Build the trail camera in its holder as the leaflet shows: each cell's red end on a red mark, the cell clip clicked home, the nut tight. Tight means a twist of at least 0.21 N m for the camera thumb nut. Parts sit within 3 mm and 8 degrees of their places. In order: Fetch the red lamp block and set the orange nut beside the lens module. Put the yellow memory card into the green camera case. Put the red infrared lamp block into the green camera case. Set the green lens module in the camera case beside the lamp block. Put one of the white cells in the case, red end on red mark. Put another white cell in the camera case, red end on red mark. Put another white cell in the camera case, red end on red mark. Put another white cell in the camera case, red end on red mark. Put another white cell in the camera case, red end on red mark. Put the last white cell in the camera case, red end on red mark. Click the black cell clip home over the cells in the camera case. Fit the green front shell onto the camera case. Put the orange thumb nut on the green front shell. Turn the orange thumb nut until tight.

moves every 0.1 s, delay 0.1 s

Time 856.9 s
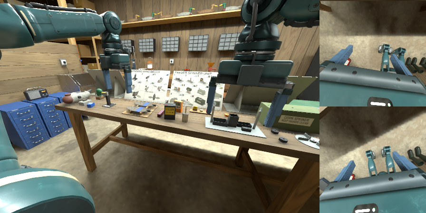C522 R548533310500600500584500446110e582492244 L460528358499600500585501447110e418491298 E533522

hold
R500498500 L500498500
R500495500e500495500 L500494500e500495500
R500490500e500488500 L500489500e500489500
R500484500e500483500 L500485500e499483500
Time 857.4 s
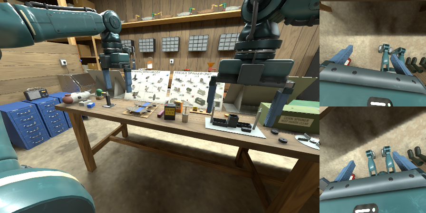C522 R548533310500600500584500446110e581492244 L460527358500600500585501447110e418492298 E533522

R500480500e500480500 L500481500e500480500
R500476500e499479500 L500476500e501478500
R500475500e499479500 L500475500e502478500
R500476500e499479500 L500476500e501479500
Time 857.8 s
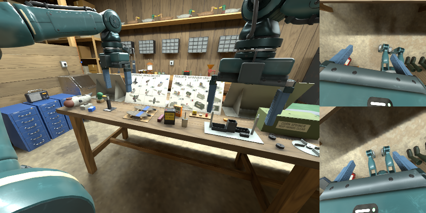C522 R548532310500600500584500446110e581493244 L460527358500600500585501447110e418492298 E533522

R500479500e500480500 L500479500e500480500
R500480500e500480500 L500480500e500480500
R500482500e500480500 L500481500e500480500
R500481500e500480500 L500480500e500480500
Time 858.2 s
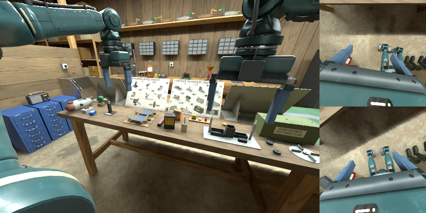C522 R548532310500600500584500446110e581493244 L460526358500600500585501447110e419492298 E533522

R500479500e500480500 L500480500e500480500
R500480500e500480500 L500481500e500480500
R500481500e500480500 L500481500e500480500
R500480500e500480500 L500480500e500480500
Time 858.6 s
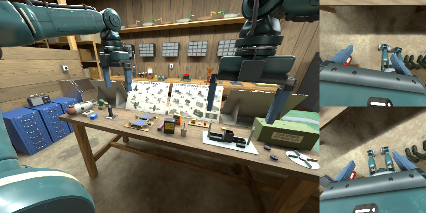C522 R548532310500600500584500446110e581493244 L460526358500600500585501447110e419492298 E533522

R500480500e500480500 L500479500e500480500
R500481500e500480500 L500480500e500480500
R500481500e501480500 L500482500e499480500
R500480500e501480500 L500481500e499480500
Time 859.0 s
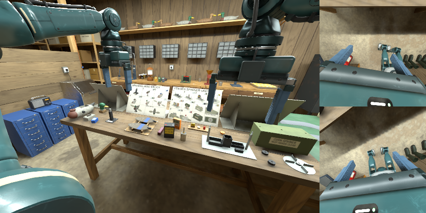C522 R548532310500600500584500446110e581493244 L460526358500600500585501447110e419492298 E533522

R500480500e500480500 L500479500e500480500
R500480500e500480500 L500479500e500480500
R500481500e500480500 L500482500e499480500
R500485500e502481500 L500486500e498481500
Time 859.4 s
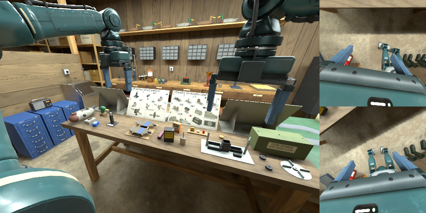C522 R548532310500600500584500446110e581493244 L460526358500600500585501447110e419492298 E533522

R500491500e502486500 L500490500e498486500
R500496500 L500495500
hold
hold
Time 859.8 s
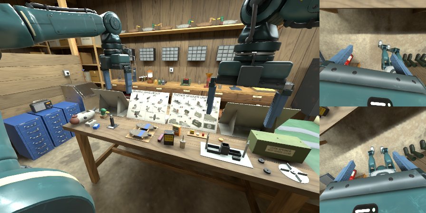C522 R548534310501600500584499446110e582492244 L460528358499600500585501447110e418491298 E533522

hold
hold
E499500
E486506
E459519
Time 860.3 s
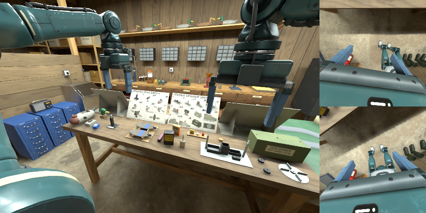C522 R548533310500600500585500447110e582492245 L460528358500600500585501447110e418491298 E532523

E426534
E403544
E398546
E414539
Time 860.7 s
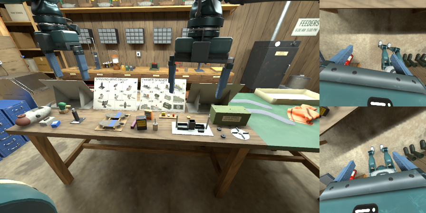C531 R519530321500600500597500476110e571488269 L420524339499600500597501476110e399488269 E514531

E446525
hold
hold
hold
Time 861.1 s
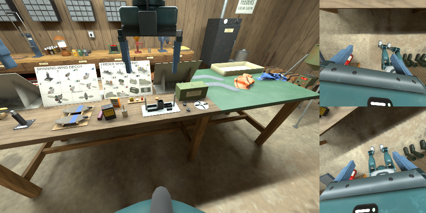C537 R496527323500600500600500500110e559486286 L395521317499600500600501500110e392485244 E500537

hold
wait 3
B501499503
B502498508
B504497514
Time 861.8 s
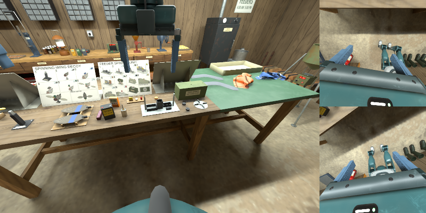C537 R495527323500600500600500500110e559485286 L395521317499600500600501501110e392485244 E500537

B506496519
B508494525
B510493530
B512492536
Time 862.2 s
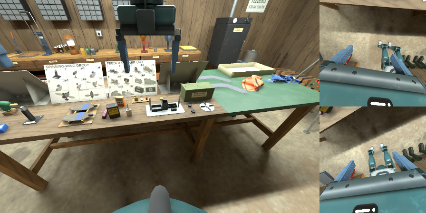C537 R495527323500600500600500500110e559485285 L395521317500600500600500501110e392485244 E500537

B513491541
B515490546
B516489550
B518488554
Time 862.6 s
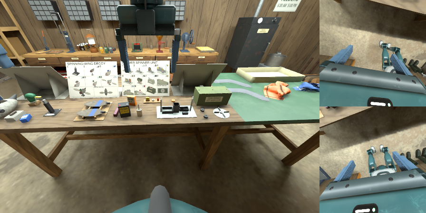C537 R495527323500600500600500500110e559485284 L395521317500600500600500501110e391485245 E500537

B519487558
B520487563
B521486567
B523485570
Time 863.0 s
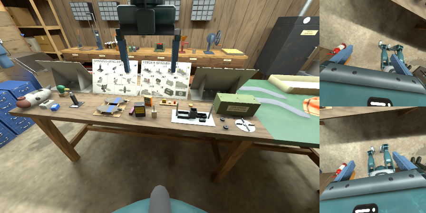C537 R495527323500600500600500500110e559485283 L395521317500600500600500501110e391485245 E500537

B524485572
B525484575
B525484578
B526483580
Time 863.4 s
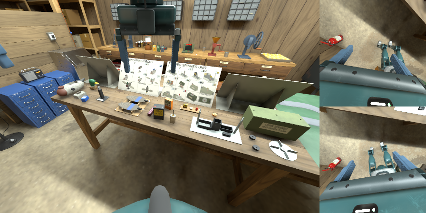C537 R495527323501600500600499500110e559485283 L395521317500600500600500501110e391485245 E500537

B527483581
B527483582
B527483583
B528483584
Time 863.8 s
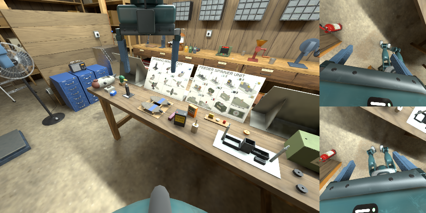C537 R495527323500600500600500500110e559485283 L395521317500600500600500501110e391485246 E500537

B528482584
B527482583
B527483583
B527483582
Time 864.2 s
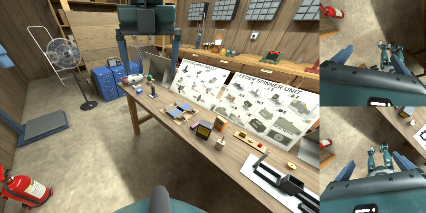C537 R495527323500600500600500500110e559485283 L395521317500600500600500501110e391485246 E500537

B526483580
B526484578
B525484576
B524485574
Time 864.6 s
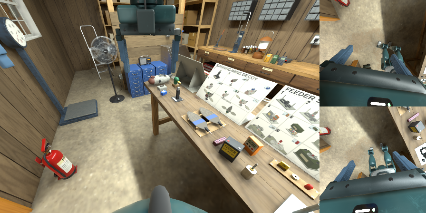C537 R495527323500600500600500500110e559485283 L395521317500600500600500501110e391485245 E500537

B523485571
B522486567
B521486564
B519487560
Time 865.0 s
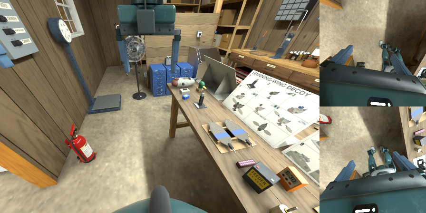C537 R495527323501600500600499500110e559485283 L395521317500600500600500501110e391485245 E500537

B518488556
B517489552
B515490547
B513491542
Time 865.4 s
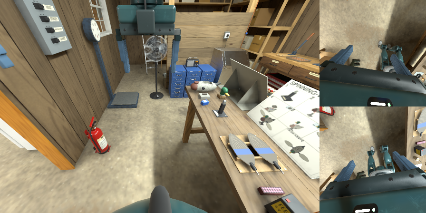C537 R495527323501600500600499500110e559485284 L395521317500600500600500501110e391485245 E500537

B512491537
B510492532
B508494527
B507496521
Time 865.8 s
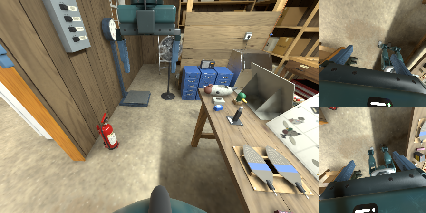C537 R495527323500600500600500500110e559485285 L395521317500600500600500501110e391485244 E500537

B505497516
B503497510
B502498505
hold
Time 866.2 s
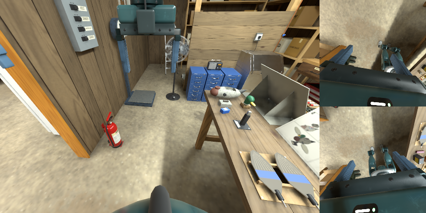C537 R495527323501600500600499500110e559485286 L395521317500600500600500501110e392485244 E500537

hold
hold
hold
hold
hold
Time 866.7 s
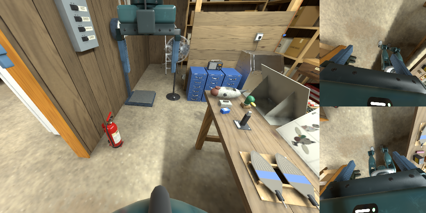C537 R495527323500600500600500500110e559485286 L395521317499600500600501501110e392485244 E500537

hold
B500500499
B500500495
B500500488
B500500481
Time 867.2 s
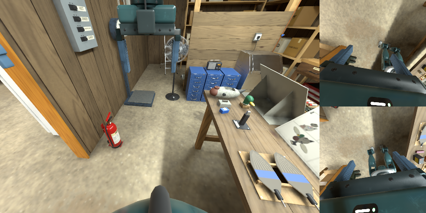C537 R495527323500600500600500500110e558485286 L395521317500600500600500501110e392485243 E500537

B500500475
B501500468
B501501461
B501501455
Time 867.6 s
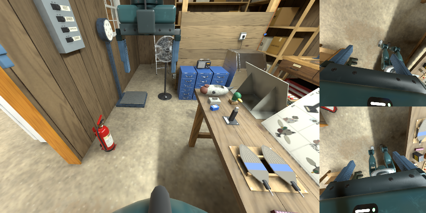C537 R495527323500600500600500500110e558485287 L395521317500600500600500501110e391485242 E500537

B500500450
B500500445
B501500440
B501501435
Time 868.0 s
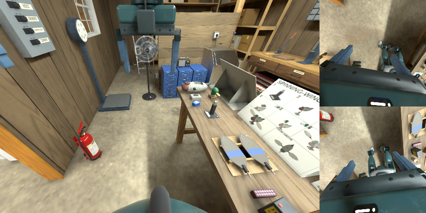C537 R495527323500600500600500500110e557485287 L395521317499600500600501501110e391485241 E500537

B501501431
B501501428
B501500425
B501500422
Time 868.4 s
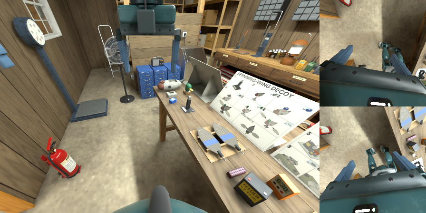C537 R495527323500600500600500500110e557485288 L395521317499600500600501501110e391485240 E500537

B501501420
B501501419
B501500418
B501500417
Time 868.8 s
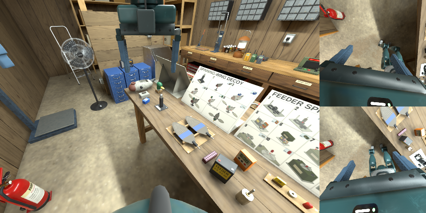C537 R495527323500600500600500500110e557485288 L395521317499600500600501501110e391485240 E500537

B501501418
B501501420
B501501421
B501500423
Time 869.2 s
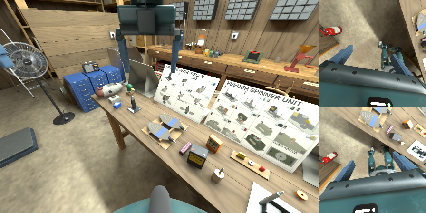C537 R495527323500600500600500500110e557485288 L395521317499600500600501501110e391485240 E500537

B501500425
B501501429
B501501433
B501500437
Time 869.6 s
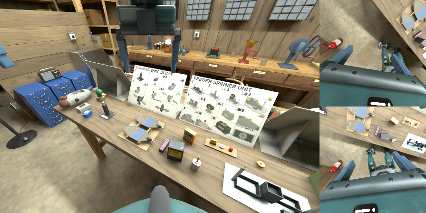C537 R495527323500600500600500500110e557485287 L395521317499600500600501501110e391485241 E500537

B501500441
B500501446
B500501452
B501500458
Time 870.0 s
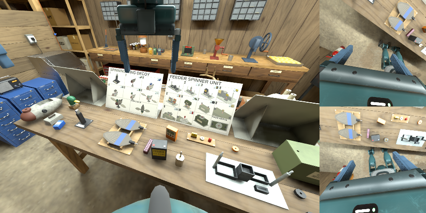C537 R495527323500600500600500500110e557485287 L395521317499600500600501501110e391485242 E500537

B501500464
B500500470
B500500477
B500500484
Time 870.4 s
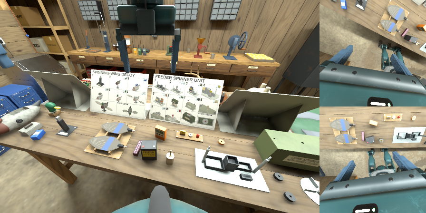C537 R495527323500600500600500500110e558485286 L395521317499600500600501501110e391485243 E500537

B500500490
hold
hold
hold
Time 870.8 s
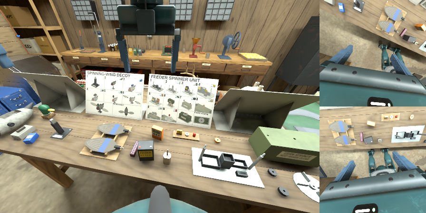C537 R495527323500600500600500500110e559485286 L395521317499600500600501501110e392485244 E500537

hold
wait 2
L499500499
L496500498501500500500
L493501497
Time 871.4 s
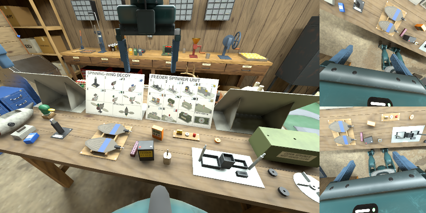C537 R495527323500600500600500500110e559485286 L395521317499600500600501501110e392485243 E500537

L490501495502500499500
L487502493503500499500e494504488
L485503491503500499500e494504485
L484504490503500498500e492507484
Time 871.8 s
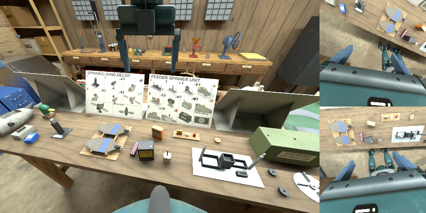C537 R495527323500600500600500500110e559485286 L390522315500600503600499501110e389487240 E500537

L482507489504500498500e489510483
L481509489505500498500e488512481
L481511488505501497500e487514480
L482513488505502496500e487517481
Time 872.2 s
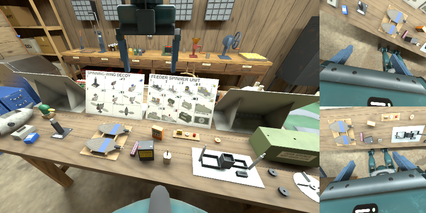C537 R495527323500600500600500500110e559485286 L382525310503599510600496501110e385491232 E500537

L483516490506503496500e487520481
L485519492506504496500e486523482
L489522494506506496500e486526484
L492524496506507496500e486528487
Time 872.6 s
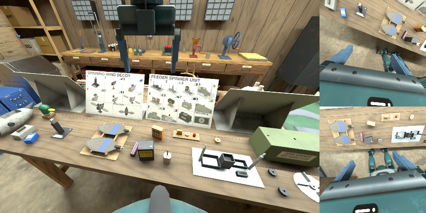C537 R495527323500600500600500500110e559485286 L375532305511598519599490496110e378500223 E500537

L497526500507508496500
L502527504507510496500
L508527508507511496500e488534498
L513526511507510496500e488537503
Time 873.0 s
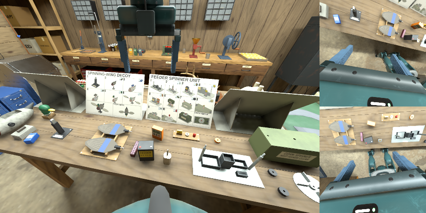C537 R495527323500600500600500500110e559485286 L373543304520594527597485482110e373513219 E500537

L518526514506510495500e490534507
L523525517505509493500e492530512
L527524519502507492500e493530518
L531522519499506492500e494528524
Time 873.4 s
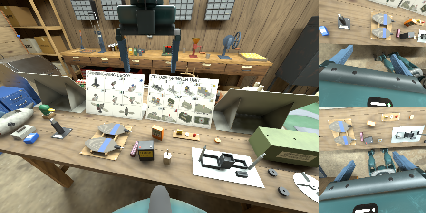C537 R495527323500600500600500500110e559485286 L380555310532589532592479466110e368528222 E500537

L534520520496504492500e496523529
L536517520494503493500
L538514519493503494500e501516536
Re501499501 L539511518492502497500e504509536
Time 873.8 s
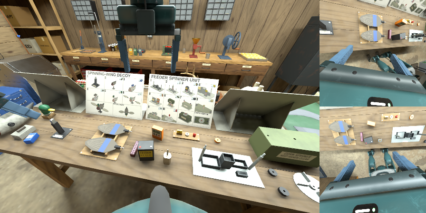C537 R495527323500600500600500500110e559485286 L394564319545586525586466461110e366539235 E500537

Re501501501 L538508516491502500500e506501537
Re500502500 L538503515491503502500e508495538
Re500502500 L535500513492503504500e510490535
L530498511493501506500e511487531
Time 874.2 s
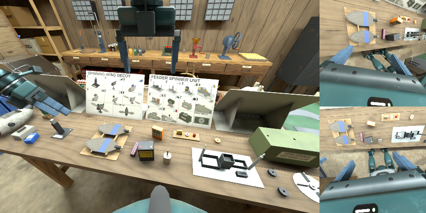C537 R495527323500600500600500500110e559486286 L411569327548587511583459463110e369541251 E500537

L526497509494500508500e512484529
L522496507495500510500e513480526
L517494507497500511500e513476521
L513493506498499511500e513477518
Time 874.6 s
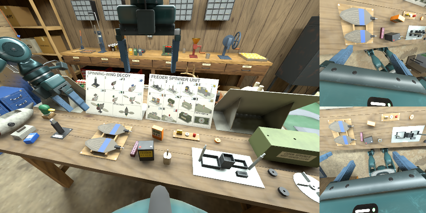C537 R495527323500600500600500500110e559486286 L423567331538593501587465466110e374533264 E500537

L510492505498498511500e513477515
L507492504498497511500e514477514
L504491503499497511500e512478509
L501491503500497510500e511479506
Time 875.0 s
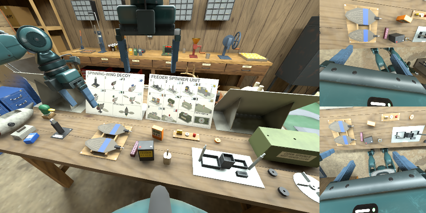C537 R495527323500600500600500500110e559486286 L428564334521598499593479469110e380523271 E500537

L500492503501496509500e510481504
L499493502501496509500e509484503
L499493502501497507500e508486502
L499494501500498505500e506489501
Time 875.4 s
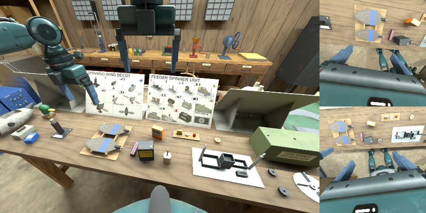C537 R495527323500600500600500500110e559486286 L428561335507600499597493475110e384514273 E500537

L498495501500498504500e505492501
L498497501500499503500e503495500
hold
hold
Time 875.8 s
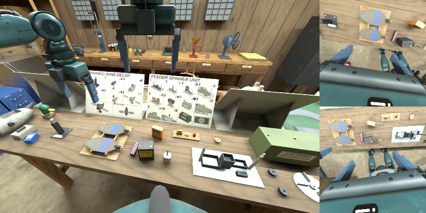C537 R495527323500600500600500500110e559486286 L427558335500600500597500477110e387510274 E500537

hold
R505503501500501500460 L505504500500500500460
R512508503500502500460 L511510500500500500460
R522514506500504500460 L520518500500500500460
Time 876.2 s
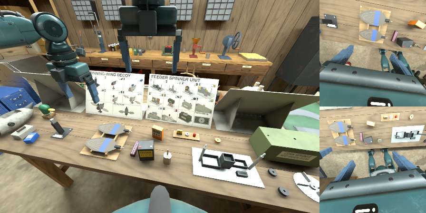C537 R497528324500600500600500499105e560486286 L429559335500600500597500477102e387510274 E500537

R531519508500505500460e528502499 L528526500501500500460
R538524509500506500460 L534532500501500500460
R542526510500507500463 L538534500500500500460e517503520
R544528511500508500500 L540535500500500499467e520504522
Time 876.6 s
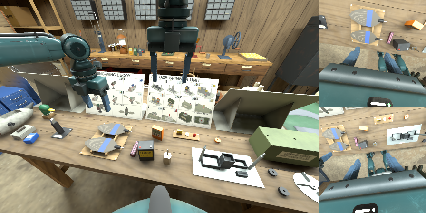C537 R511537327501600500600500491069e572488287 L442572335499600500597501477066e391512280 E500537

R544528511500508500500 L540536500e522505522
R543527510500508500500 L539536500
R543527510500508500500 L538536500
R543528511500507500500e528513494 L537538500
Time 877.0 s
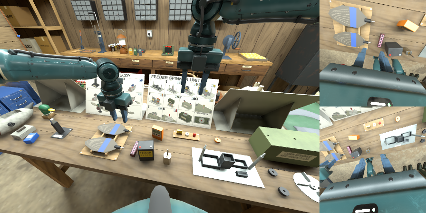C537 R530550332500600500598500479046e587493285 L459588336499600500597500478038e401514290 E500537

R543528511500507500500 L534540500
R543527511500508500500 L525544499
R544527511500508499500 L517547500e517522514
R543527511500507499500 L509546500e512521510
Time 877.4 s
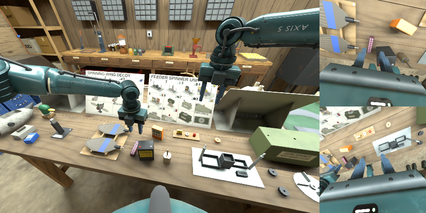C537 R550562337500600500594500467046e600500283 L472607336499600500598501478038e413522300 E500537

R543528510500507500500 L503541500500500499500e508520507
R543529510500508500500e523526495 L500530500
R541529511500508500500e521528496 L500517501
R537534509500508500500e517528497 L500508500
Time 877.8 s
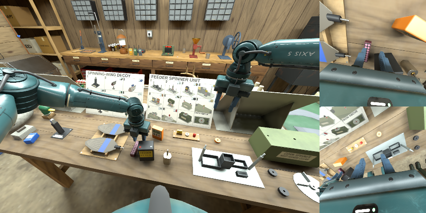C537 R569575341500600500590500457046e610509280 L473623336499600500598500478038e417531304 E500537

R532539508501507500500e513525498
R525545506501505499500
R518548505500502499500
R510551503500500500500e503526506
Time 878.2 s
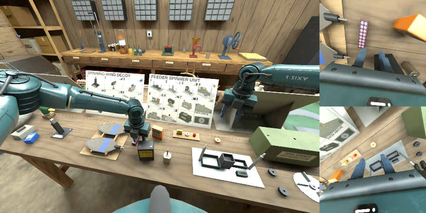C537 R582593344500600500586500449046e616520280 L473624336500600500598500478038e418532304 E500537

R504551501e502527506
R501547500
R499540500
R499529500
